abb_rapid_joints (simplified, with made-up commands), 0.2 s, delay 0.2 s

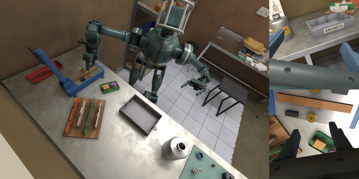R joints 121 70 -97 94 -85 107 119, 442 -429 954, 14 -8 -99, -99 9 -14, 57. L joints -36 54 48 139 -67 34 -59, 382 272 946, 75 -66 -6, -62 -66 -42, 110. Torso joints 209. Base. Camera 982 -134 1585, -59 3 -81, -21 96 19
T_ROB_R: MoveAbsJ [121.0,70.5,-96.5,94.4,-85.3,106.5,118.8], v10, fine, tool0;
T_ROB_R: g_MoveTo 57.0;
T_ROB_L: MoveAbsJ [-36.2,54.4,47.7,138.7,-67.3,34.0,-59.4], v10, fine, tool0;
T_ROB_L: g_MoveTo 110.0;
Set_torso [208.8];
Set_base [0.0,0.0,0.0];

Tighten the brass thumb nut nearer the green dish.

T_ROB_R: MoveAbsJ [125.9,74.0,-95.4,102.8,-85.7,107.4,111.4], v200, fine, tool0;
T_ROB_R: g_MoveTo 60.0;
T_ROB_L: MoveAbsJ [-36.2,54.5,47.8,138.7,-67.4,34.0,-59.2], v10, fine, tool0;
